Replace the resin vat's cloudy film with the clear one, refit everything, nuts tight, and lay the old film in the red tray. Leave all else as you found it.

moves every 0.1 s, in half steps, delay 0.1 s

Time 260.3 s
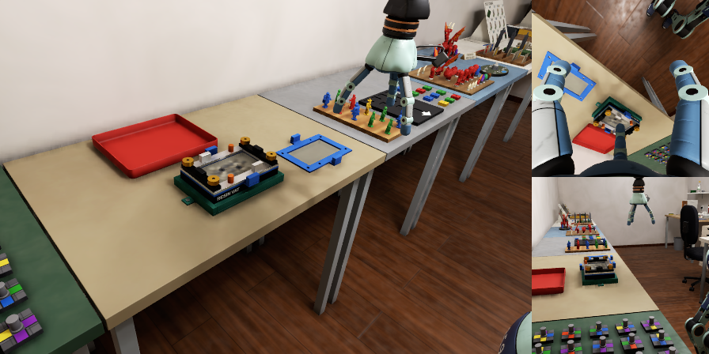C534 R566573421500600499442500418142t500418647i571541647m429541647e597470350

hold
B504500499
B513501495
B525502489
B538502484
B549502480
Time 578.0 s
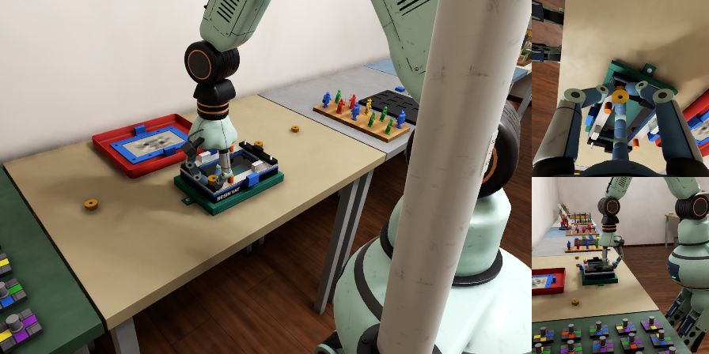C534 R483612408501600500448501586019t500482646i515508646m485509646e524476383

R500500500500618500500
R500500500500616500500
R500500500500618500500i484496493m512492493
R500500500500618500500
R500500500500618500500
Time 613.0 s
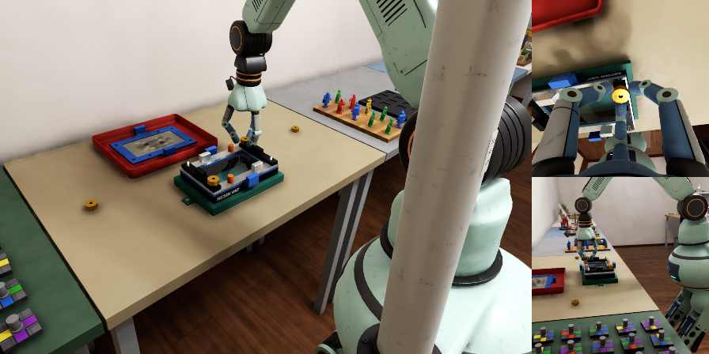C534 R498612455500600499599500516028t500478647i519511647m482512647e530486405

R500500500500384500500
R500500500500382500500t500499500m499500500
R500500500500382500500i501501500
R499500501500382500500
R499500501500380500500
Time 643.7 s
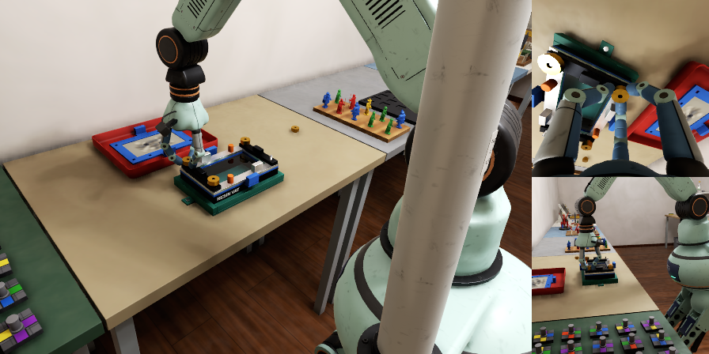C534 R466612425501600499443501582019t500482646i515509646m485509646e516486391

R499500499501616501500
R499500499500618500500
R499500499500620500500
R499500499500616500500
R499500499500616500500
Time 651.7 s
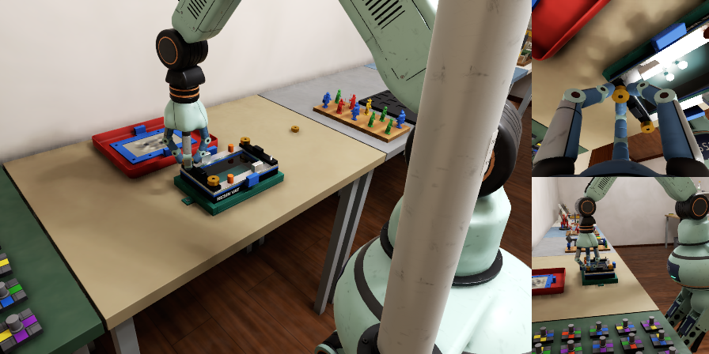C534 R466612425501600500593499464020t500483646i516510646m485509646e516486391

Rt500507497i492495496m508492495
Rt500505498i494496497m506494497
R499498501500498500500t500502499i498499499m502498499
R499498501500490500500t500499500i500501500m499501500
R500500500500448500500t500497500i502502500m498502500
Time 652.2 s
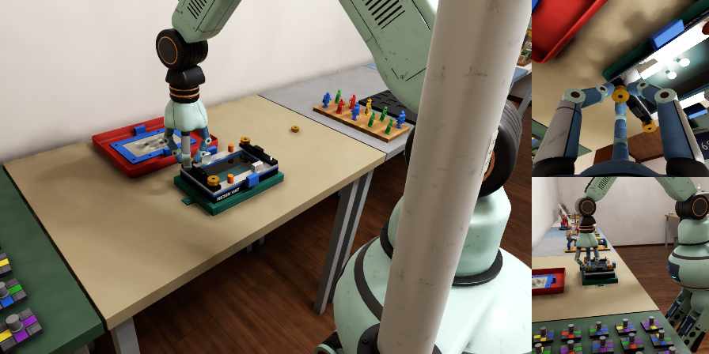C534 R466612425501600500593499463021t500482646i517510646m485509647e516486391

R500500500500406500500t500497500i503501500m497502500
R500500500500386500500
R500500500500384500500i501500500
R500500500500382500500t500499500m499501500
R500500500500380500500
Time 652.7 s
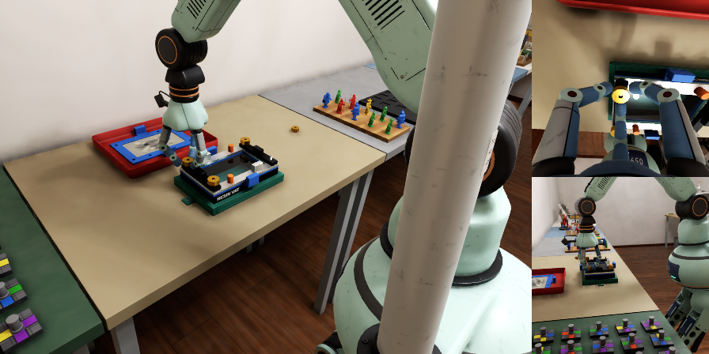C534 R466612425501600500590499543028t500478647i519512646m482511647e516486391

R500500500500382500500t500499500m499500500
R500500500500382500500i501500500m499500500
R500500500500382500500t500499500m499500500
R500500500500382500500
R500500500500382500500m499500500
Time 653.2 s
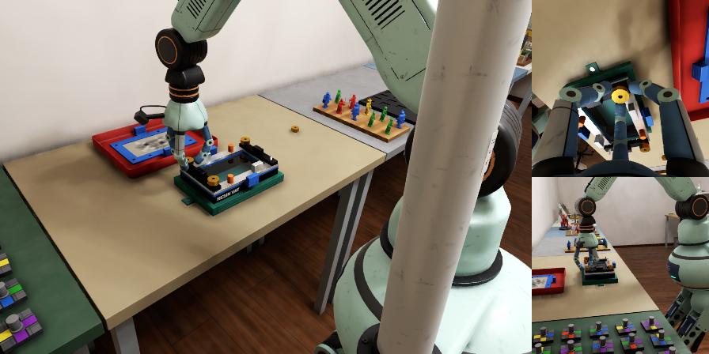C534 R466612425501600500500500600030t500477647i520512646m481512647e516486391

R500500500500380500500
R500500500500384500500
R500500500500382500500
R500500500500382500500
R500500500500384500500
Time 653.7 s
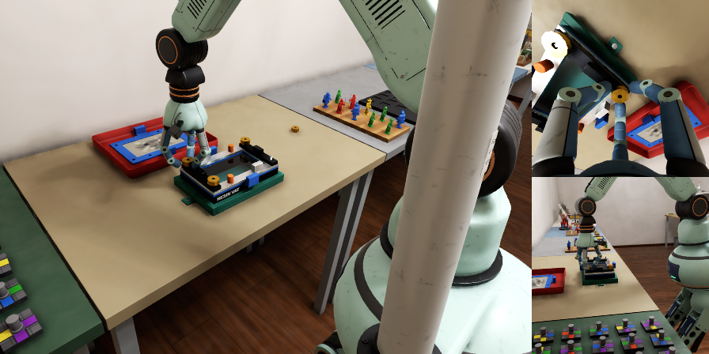C534 R466612425500600500409500543031t500477647i520512646m480512647e516486391

R500500500500384500500
R500500500500384500500
R500500500500380500500
R500500500500380500500
R500500500500384500500
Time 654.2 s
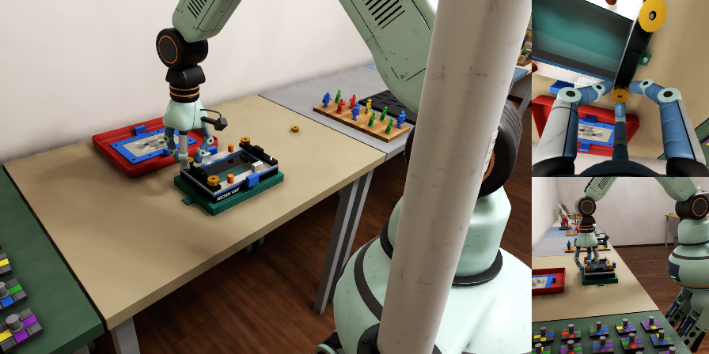C534 R466612425500600499422500437031t500477647i520512646m480512647e516486391

R500500500500384500500
R500502500501382501500
R500502500501382501500
R500500500500382500500i502500501
R500500500500390500500i501500501
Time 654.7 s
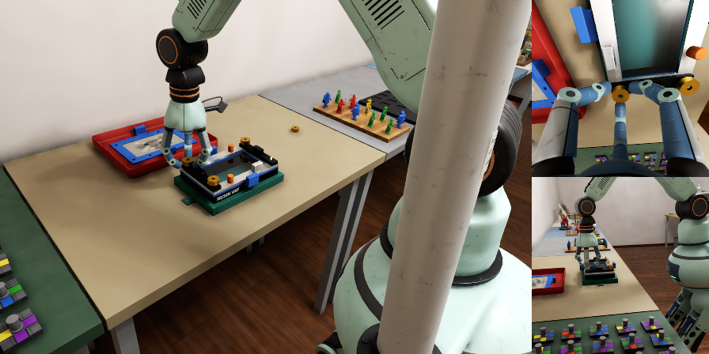C534 R466612425501600499533499406031t500477647i520511646m480512647e516486391

R500500500501430501500
hold
hold
hold
Rt500505500i494497500m505498500
R501500499500502500500
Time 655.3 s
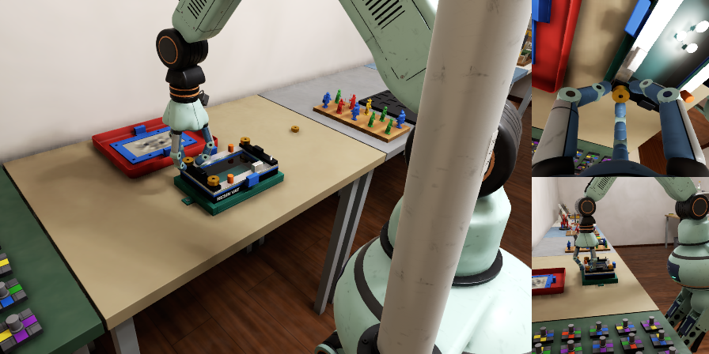C534 R466612425500600499568499427031t500477647i521511647m480512647e516486391

R501500499500504500500t500505500i494497499m505497500
Rt500501500m505497500
R500500500499504499500t500501499m501499499
R500500500499512499500t500506497i492496496m506496496
R500500500500552500500t500510496i487493494m510494494
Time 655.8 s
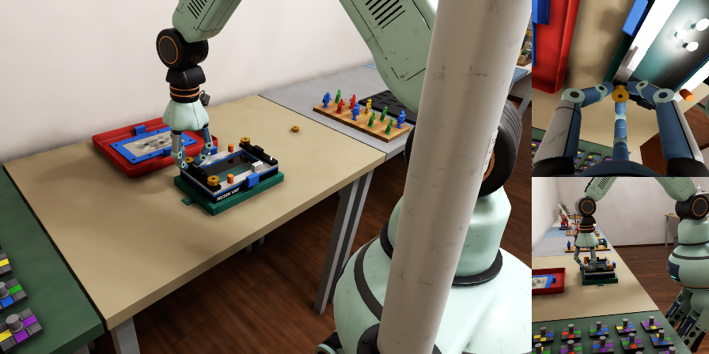C534 R466612425501600499565499424022t500480647i517509647m484509647e516486391

R500500500500594500500i488494494
R500498500500614500500i488494494
R500498500500618500500t500510496i487493493m511493494
R500500500500618500500t500511495i485493492m513492493
R500500500500618500500i485492492
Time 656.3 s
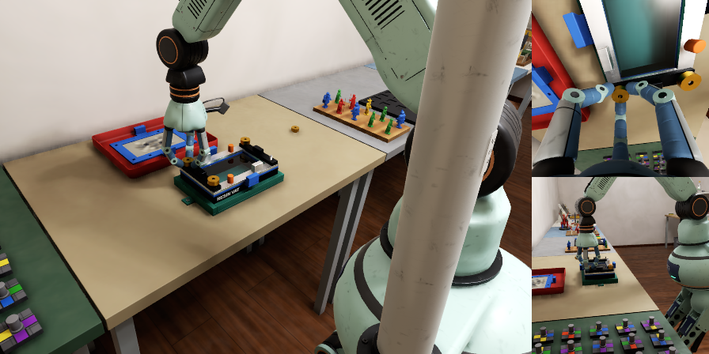C534 R466612425500600499491499400020t500481646i516508647m485509646e516486391

R499498499499616499500
R499498499499616499500
R500500500500618500500
R500498500500616500500
R500498500500616500500
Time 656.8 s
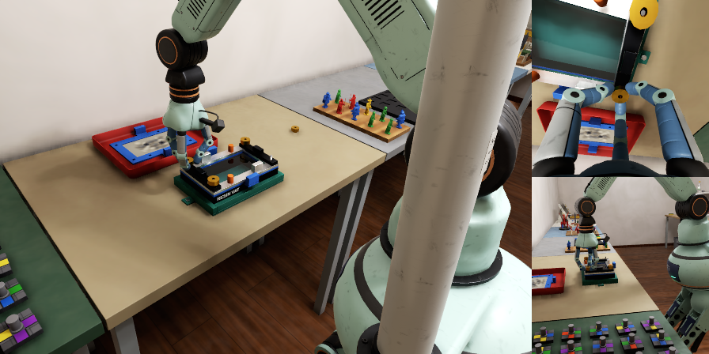C534 R466612425501600499406500466020t500482646i516508647m485509646e516486391

R500500500500616500500
R499498499500618500500
R499500499500618500500
R500500500500618500500
R500498500500616500500
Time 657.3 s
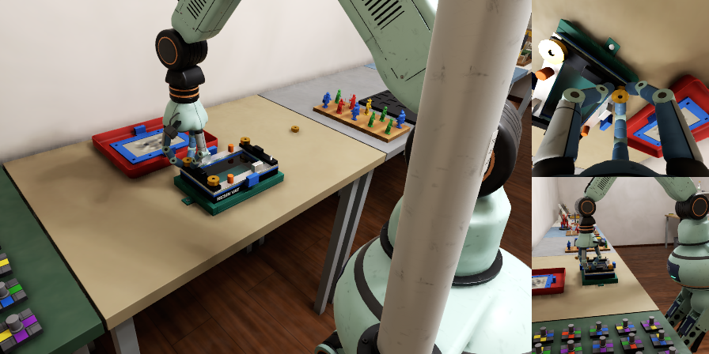C534 R466612425501600500428501569020t500482646i515508647m485509646e516486391

R500500500500616500500
R500500500500616500500
R500498500500618500500i485494493m513491493
R499500499500618500500
R499500499500616500500
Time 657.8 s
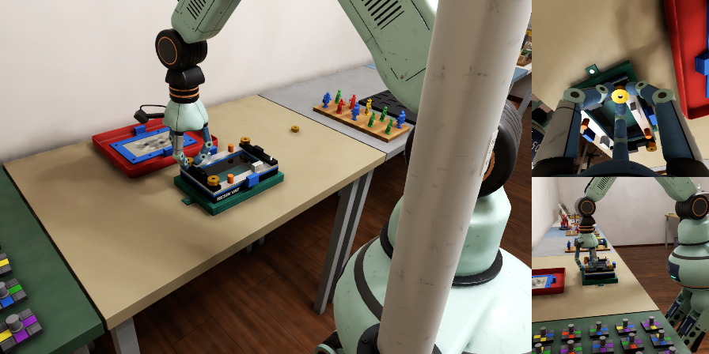C534 R466612425501600499531500595020t500482646i515508647m485509646e516486391

R500498500500616500500
R500500500500616500500
R500500500500616500500
R500500500500618500500
R500500500500610500500
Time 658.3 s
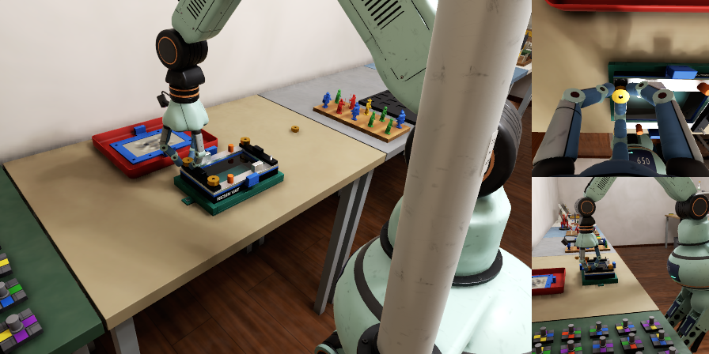C534 R466612425501600499599499515020t500482646i515509647m485509646e516486391

R500500500500568500500
R499500499500524500500
hold
Ri485492492m513492493
Rt500508497i489494495m510494495
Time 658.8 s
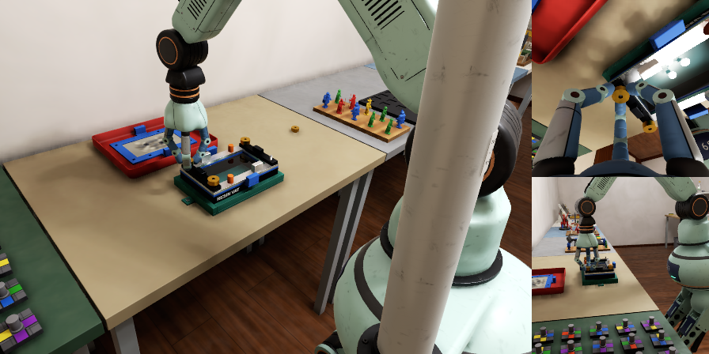C534 R466612425500600499593499463020t500482646i515509647m485509646e516486391

R500498500t500503499i496498498m503498498
R500498500500490500500t500499500i501501500m499500500
R500498500500448500500t500497500i503502500m497501500
R500500500500404500500t500496500i503502500m497502500
R500500500500386500500
R500500500500382500500t500499500i503501500
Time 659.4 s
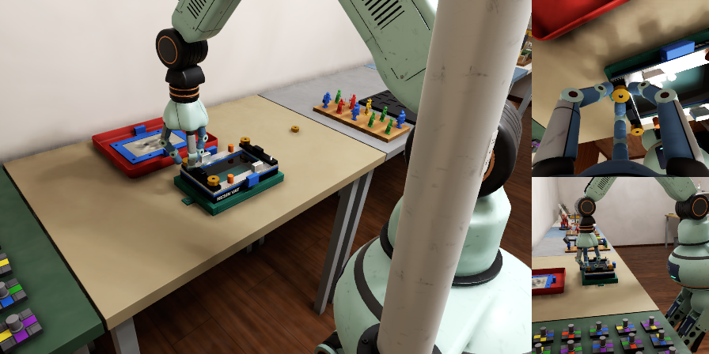C534 R466612425501600499600499500026t500479647i518511647m482510647e516486391

R501500499501382501500m498502500
R501500499501382501500
R500500500500382500500
R500500500500384500500t500499500
R500500500500382500500i500500499
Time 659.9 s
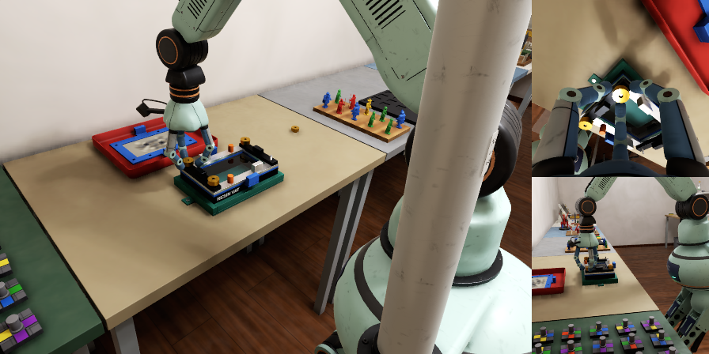C534 R466612425501600500543500590031t500477647i521512647m480512646e516486391

R500500500500380500500
R500500500500384500500
R500500500500382500500
R500500500500382500500
R500500500500384500500
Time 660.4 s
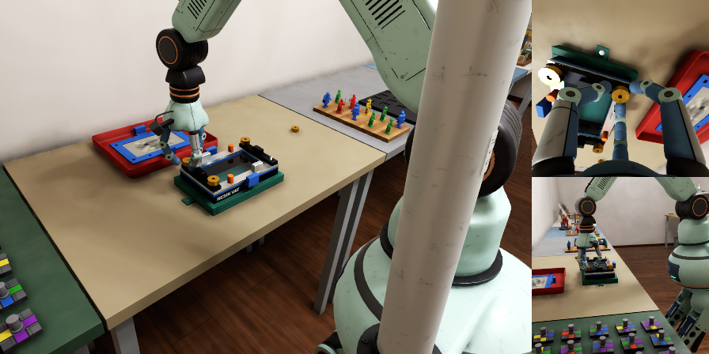C534 R466612425500600499430501571031t500477647i521512646m480512646e516486391

R500500500500382500500
R500500500500380500500
R500500500500380500500
R500500500500382500500
R500500500500382500500
